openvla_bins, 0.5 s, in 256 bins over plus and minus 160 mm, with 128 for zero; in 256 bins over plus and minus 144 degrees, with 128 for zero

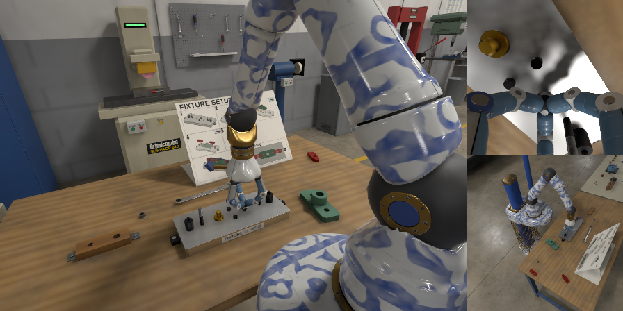R 30 137 684, 5 92 38, 66 -32 68, 5, tips 0 -11 132, 9 6 132, -9 5 132. Base. Camera 449, -4 -91 -41

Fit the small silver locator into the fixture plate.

128 133 130 128 128 128 12 128 124 130 133 131 131 122 131 131 128 128 128
